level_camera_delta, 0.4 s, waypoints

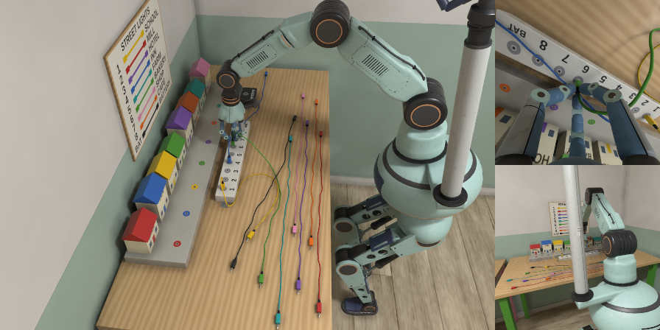R -72 952 1144, -1 100 1, -13 0 -99, 8, tips 0 -12 147, 10 6 147, -10 6 147. Base. Camera 1790, -1 69 72, 100 2 0

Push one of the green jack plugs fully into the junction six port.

R500505500500500500492t500514493i482490488m518490488 B500500500
